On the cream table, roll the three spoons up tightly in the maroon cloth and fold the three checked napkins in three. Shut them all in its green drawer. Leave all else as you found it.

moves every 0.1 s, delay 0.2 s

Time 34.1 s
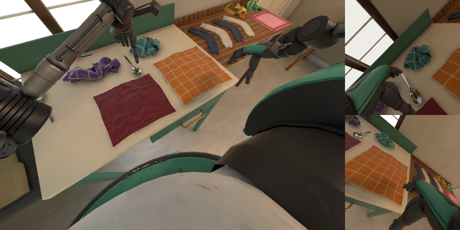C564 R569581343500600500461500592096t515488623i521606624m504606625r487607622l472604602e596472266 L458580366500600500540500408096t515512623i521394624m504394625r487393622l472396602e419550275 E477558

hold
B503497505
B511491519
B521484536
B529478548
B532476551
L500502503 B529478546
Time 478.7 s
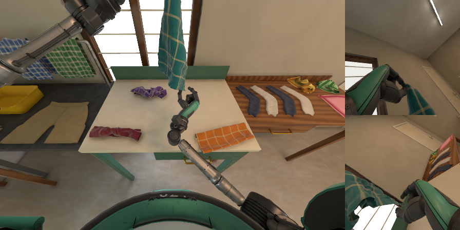C550 R512579354476480595597490523014t515526624i515567625m506543573r490540565l479539559e556601245 L493498358592521533481598493000t516460623i516445624m507455563r490457556l478458551e391537284 E500548

hold
hold
Rt500502500i499498500
Rt500506499i500494499r500500499l500500499
Rt500503500i500496500r499500500l501500500
Rt500503499i500496499r499500500
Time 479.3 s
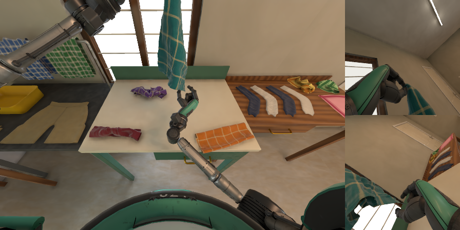C550 R511579356476480595597491523016t515525625i515568626m506543574r490540566l478539560e555601246 L493498358592521533481598493000t516460623i516445624m507455563r490457556l478458551e391537284 E500548

Rt501506499i501494499m500500499r500500499l500500499
Rt500501500i500498500m500500501r501500500l500500501
Rt500503499i500496499m500500499r500500499l500500499
Rt499499501i499501501m500500501r500500501l500500501
Ri500499500
Rt500504499i501495499m500500499r500500499l501500499
Rt500503500i500498500m499500500r500500501l501500500
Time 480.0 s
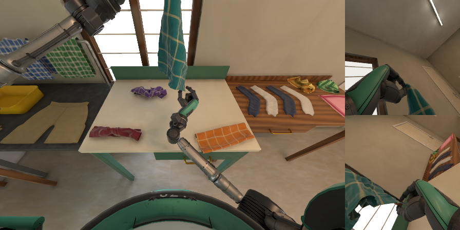C550 R511579356476480595597491523005t515531623i516561625m506543574r490540565l479539559e555601246 L493498358592521533481598493000t516460623i516445624m507455563r490457556l478458551e391537284 E500548

Ri500498500r500501500
Rt500505499i500496499m500500498r500501499l500500499
Rt500499500i500501500m500500501r500500501l500500501
Rt500503499i500497499m501500500r500500499l500500499
Rt500499501i500502501m500500502r500500501l500500501
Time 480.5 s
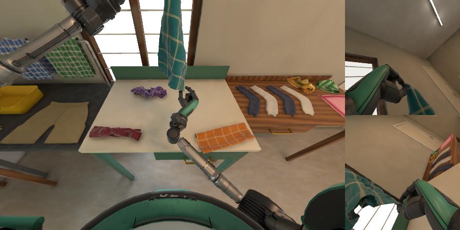C550 R511579356476480595597491523000t515536624i516556624m506543573r490541565l479539559e555601246 L493498358592521533481598493000t516460623i516445624m507455563r490457556l478458551e391537284 E500548

Rt500499500
Rt500504499i500497499m500500499r500500499l500500499
Rt500500501i500501500m500501500r500499500l501500500
Rt500503499i500497499m500500499r500500499
Rt501506498i501495498m500500497r500500498l500500498
Rt500499500i500502500m500500501r500500501l500500501
Rt500502500i500500501m500500501r500500501l500500499
Rt500506499i500496499m500500498r500501498l500501498
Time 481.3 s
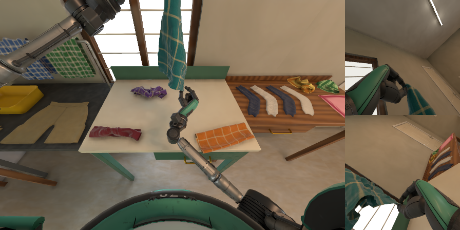C550 R511579356476480595597491523000t515539623i516554624m506543573r490540565l479539559e555601246 L493498358592521533481598493000t516460623i516445624m507455563r490457556l478458551e391537284 E500548

Rt501509497i501492497r500500497l501500497
Ri501492497r500500497l501500497
Rt500507498m500500497r500500497l501501498
Rm500500497l500500498
Rm500500497r500500497l500500498
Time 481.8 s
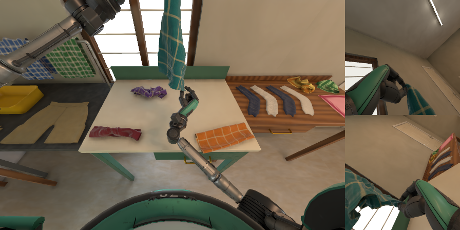C550 R511579356476480595597491523000t516541623i516555624m506544571r490540563l479539556e555601246 L493498358592521533481598493000t516460623i516445624m507455563r490457556l478458551e391537284 E500548

Rm500500497r500500497l500500498
Rt501508498m500500497l500501498
Rm500500497r500501498l500501498
Rm500500497
Rt501508497i502491497m500501498r499501498l500501499
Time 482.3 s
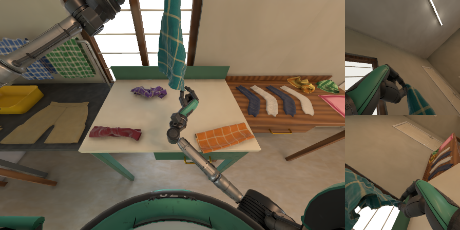C550 R511579356476480595597491523000t515541623i516555625m506544566r490540558l479540553e555601246 L493498358592521533481598493000t516460623i516445624m507455563r490457556l478458551e391537284 E500548

Ri502490497m500501498r499501499l500501499
hold
R500499499t500505498i501493497m500500502r500500502l500500501
R500499497t499499500i499500499m500499507r500499504l500499503
R500499495t499494501i499504501m500499506r500499507l501497506
R500499495t499493501i499505501m500499508r500499506l501498506
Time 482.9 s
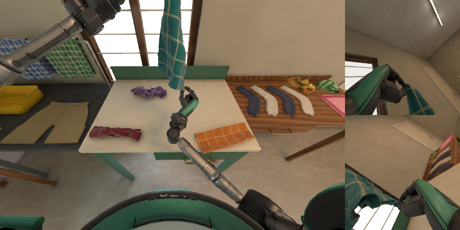C550 R511579356476480595597491523000t516541623i517555625m507545563r490542557l478542551e555601246 L493498358592521533481598493000t516460623i516445624m507455563r490457556l478458551e391537284 E500548

R500499495t500491501i499507501r500500504
R500499495t500497500i499503500m500499504r500500502
R500500495t500495500i499504500m500500502r500500502l500500502
R500500496t500497500
hold
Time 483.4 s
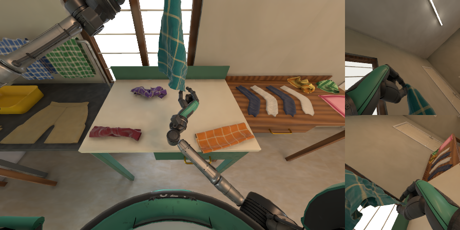C550 R511579353476480595597491523005t515532624i515561626m507543573r490540564l479539558e556601244 L493498358592521533481598493000t516460623i516445624m507455563r490457556l478458551e391537284 E500548

R500499499
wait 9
R501500501t500501500i500499500
R501500502
R501501503t501506499i501494499m500500499r500500499l500500499
R501501503t500502500i500497500m499500500r501500500l501500500
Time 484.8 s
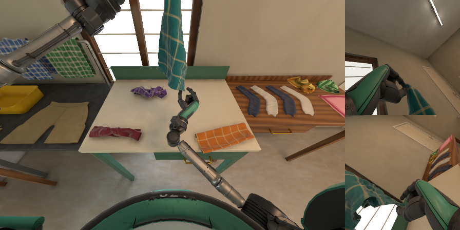C550 R511579352476480595597491523009t515530624i515563626m507543574r490540566l478539560e556601244 L493498358592521533481598493000t516460623i516445624m507455563r490457556l478458551e391537284 E500548

R501501503t500503499i500497499r501500500
R501501503t500506498i501494498m500500498r500500499l500500499
Rt500500501i500501500m501500500r499500500l500500501
Rt500499501m500500501l500500501
R500499500m500500501l500500501
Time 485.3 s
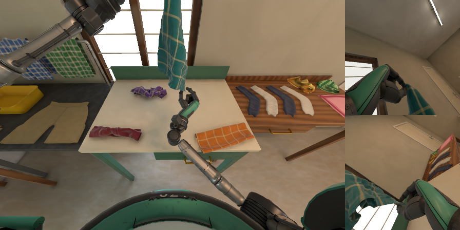C550 R512579354476480595597491523001t515535623i516558625m506543574r491540566l479539559e556601245 L493498358592521533481598493000t516460623i516445624m507455563r490457556l478458551e391537284 E500548

Rt500499500
hold
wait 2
Rt500505500i500496500
hold
Rt500505500i500495500
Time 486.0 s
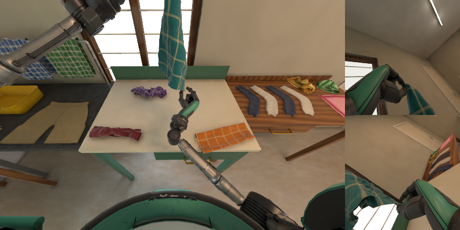C550 R512579354476480595597491523003t515533624i516560625m506544574r490540566l478539560e556601245 L493498358592521533481598493000t516460623i516445624m507455563r490457556l478458551e391537284 E500548

Rt500504500i501495500
Rt500504500i501495500
Rt500504500i501495500
Rt500506500i501494499
Rt500507499i501493498
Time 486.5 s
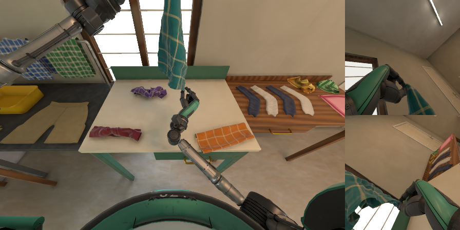C550 R512579354476480595597491523000t515539625i517554626m506543574r490540566l478539560e556601245 L493498358592521533481598493000t516460623i516445624m507455563r490457556l478458551e391537284 E500548

Rt500506499i500497499
Rt501508497i501492497l500500499
Rt501512496i502487496m500500497r500500497l501500497
Rt502514494i503484494
Rm500500497r500500497
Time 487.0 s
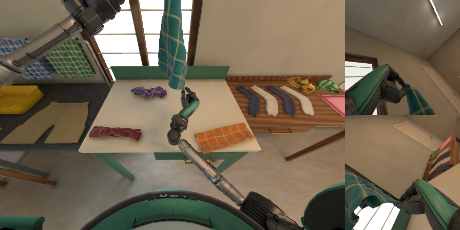C550 R512579354476480595597491523000t515541625i516554626m506543574r490540566l478539559e556601245 L493498358592521533481598493000t516460623i516445624m507455563r490457556l478458551e391537284 E500548

Rm500500497r500500497l501500497
Rm500500497
Rt500515495m500500497r500500497
Rm500500497r500501497l500500498
Rm500500497l500500498
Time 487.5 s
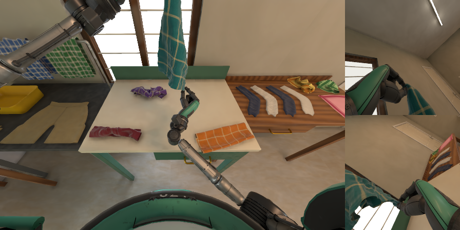C550 R512579354476480595597491523000t516539625i518552626m506544569r490540561l479539555e556601245 L493498358592521533481598493000t516460623i516445624m507455563r490457556l478458551e391537284 E500548

Rm500500497r500501497l500501498
Rm500500497l500501498
Rm500501498r500501498
Rm500501498l500501499
R501499500499500500500m500501499r500501499 L499500500
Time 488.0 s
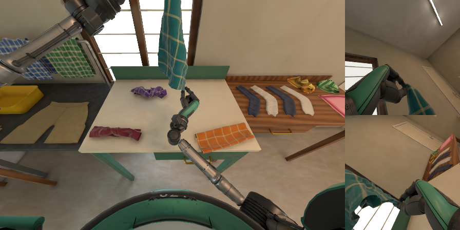C550 R512579354476480595597491523000t516539625i518553626m507544565r490541557l479540552e556601245 L493498358592521533481598493000t516460623i516445624m507455563r490457556l478458551e391537284 E500548

R504497501496498499500r500502499l500501499e512498502 L494503500
R508496501493496497500e519498500 L488506500500500501500
R511494502491494495500 L483507500
R511493502490494495500 L482509500
R511491503490494494500 L481510500499500501500
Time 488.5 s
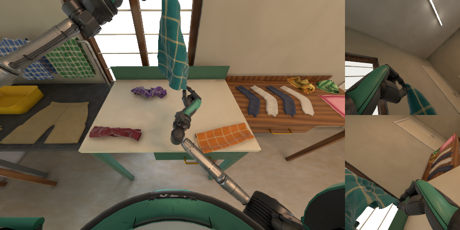C550 R514579355472487595596490527000t516540625i518553626m506545563r490543556l478541551e560601245 L490500359592521533480598493000t516460623i516445624m507455563r490457556l478458551e389537283 E500548

R511490503489493493500 L480511500
R512489503489493493500 L479512500499500502500
R512488503489493492500 L479514500
R510486503489493491500 L480515500499500502500
R510485504490493490500 L480517500499500502500
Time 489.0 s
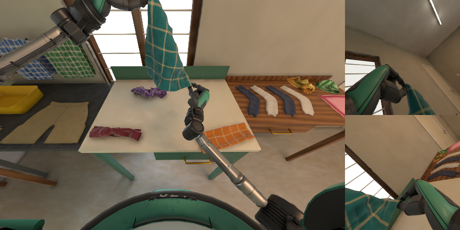C550 R519575356460508591590486541000t516540625i518553626m506545563r490543556l478541551e568599243 L480506359592523533478597492000t516460623i516445624m507455563r490457556l478458551e385537277 E500548

R509484504490494490500 L481518501498500502500
R508484504490494489500 L481519501498500502500
R506482504490494489500 L484520500498501503500
R505482504491494488500 L486521500498500503500
R503481504491494488500 L489523500498500503500
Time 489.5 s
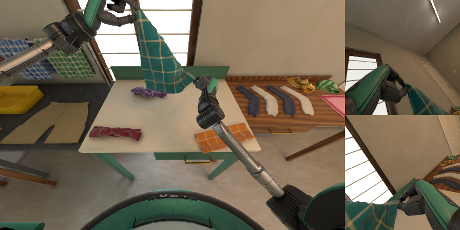C550 R523568357454532583582479554000t515540625i518553626m506545563r490543556l478541551e577595248 L469515359591527532475596489000t516460623i516445624m507455563r490457556l478458551e381538272 E500548

R501479503492494488500e504489522 L490524500498500503500
R498476503494494487500e468509510 L492526501498500503500
R497476503495494485500e432523499 L493528500497500503500
R496476503496494483500e420520500 L493531500496500504500
R495474503497493482500e434505509 L493531500496500504500
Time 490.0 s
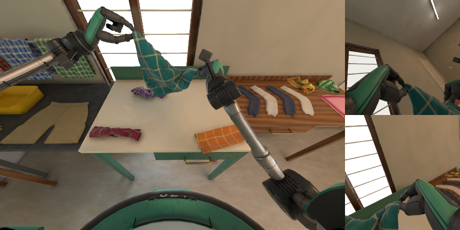C550 R523558359455552572570470565000t515540625i518553626m506545563r490543556l478541551e577592258 L464528359589533531470594486000t516460623i516445624m507455563r490457556l478458551e378540269 E500548

R495472503499493481500e455495518 L495532500496500504500
R495472503499494481500e472489523 L497533501496500504500
R494472502500495481500e485485526 L498532501495499504500
R492472502500495481500e492483527 L498531500495499504500
R492474502500496481500e498482527 L498531500495499505500
